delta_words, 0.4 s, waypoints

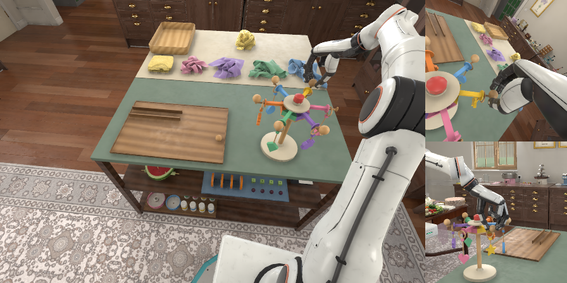R 408 512 711, 0 100 1, -47 -1 88, 22, tips 21 44 177, 34 87 178, 9 87 178, -15 61 79, -31 60 72. Base. Camera 1587, 0 79 61, 100 0 0

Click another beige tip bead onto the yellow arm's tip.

R up 16 tipaway 0 close 3t500502500i500498500m500499500r500500501l500499501 B500500500
